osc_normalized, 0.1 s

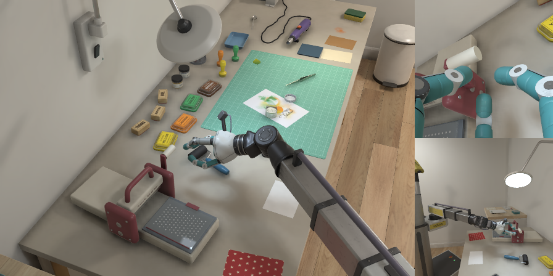R 227 -879 911, 70 -61 -38, -54 -10 -83, 27, tips 0 -22 147, 18 11 146, -19 11 146. Camera 576 77 1822, -29 -70 -65, -92 39 0

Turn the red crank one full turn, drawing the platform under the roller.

[0.025, -0.019, -0.009, 0.017, 0.003, -0.001, 0.62, 0.000, 0.000, 0.000, 0.000, 0.000, 0.000, 0.000, 0.000, 0.000]
